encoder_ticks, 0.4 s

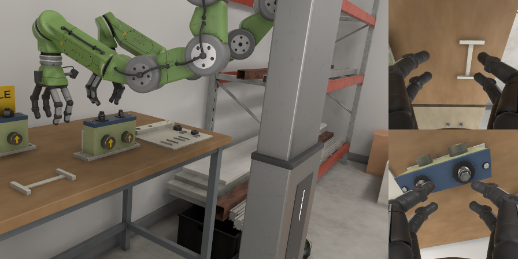R joints -36 35 14 67 114 154 74, 526 120 183, 2 0 -100, 24 97 1, 52, tips 18 -34 146, 18 34 147, -18 34 147, -18 -34 146. L joints 21 -6 63 58 115 153 95, 487 353 163, -1 0 -100, -100 -1 1, 70, tips 18 43 146, 18 -43 146, -18 -43 146, -18 43 147. Torso joints 824. Base. Camera -428 957 426, 54 -80 -25, -81 -58 9
1642,2450,2204,2815,3349,3797,2894,52,18,-34,146,18,34,147,-18,34,147,-18,-34,146,2284,1975,2763,2710,3360,3792,3132,70,18,43,146,18,-43,146,-18,-43,146,-18,43,147,824,0,0,2048

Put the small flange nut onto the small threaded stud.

1739,2174,2467,2886,3210,3926,2651,52,18,-35,146,18,34,147,-18,34,147,-18,-34,146,2284,1975,2763,2711,3361,3792,3132,70,18,43,146,18,-43,146,-18,-43,146,-18,44,147,824,0,0,2048
